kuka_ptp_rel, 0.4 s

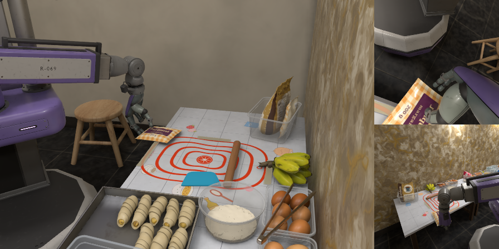R joints -97 78 22 -2 -77 -115, 30 498 18, 53 34 -77, -65 -41 -63, 49, tips 15 16 122, 24 80 123, 6 80 123, -8 31 78, -18 32 70. Torso joints 269. Camera 1119 85 589, -79 43 -44, 49 87 -3

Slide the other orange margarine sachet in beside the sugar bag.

PTP_REL {A1 -0.89, A2 -1.41, A3 -1.0, A4 -5.43, A5 3.73, A6 2.07}
GRIP(51.2)
SET_thumb({thumb_x -0.1, thumb_y 3.2, thumb_z 0.2})
SET_index({index_x 0.0, index_y -4.1, index_z 0.1})
SET_middle({middle_x 0.0, middle_y -3.0, middle_z 0.2})
